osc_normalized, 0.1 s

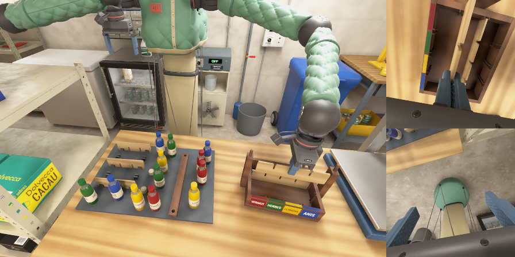R 488 -95 398, 0 0 -100, 0 -100 0, 110. L 841 600 162, 0 0 -100, -100 8 0, 3. Base. Camera 1276 359 643, -77 -14 -62, -18 98 -1

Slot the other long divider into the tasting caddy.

[0.000, 0.000, 0.000, 0.000, 0.000, 0.000, -1.00, -0.006, -0.002, -0.056, 0.026, -0.014, 0.000, 1.00, 0.000, 0.000, 0.000]
